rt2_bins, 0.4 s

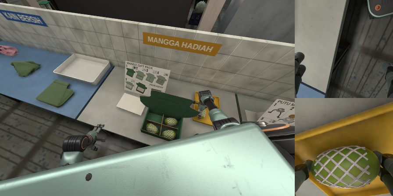R 364 -565 32, -24 -24 -94, 71 -71 0, 97, tips 0 -60 146, 12 54 147, -12 54 147. L 307 272 167, 29 0 -96, -91 30 -28, 126, tips 0 75 145, 12 -74 147, -12 -74 147. Base. Head -12 58. Camera 119 -16 853, 52 -11 -85, -21 -98 0

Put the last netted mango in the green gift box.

0 128 128 129 128 128 128 89 128 123 127 128 133 128 128 132 128 128 128 128 128 128 128 0 128 128 128 128 128 128 128 128 128 128 128 128 128 128
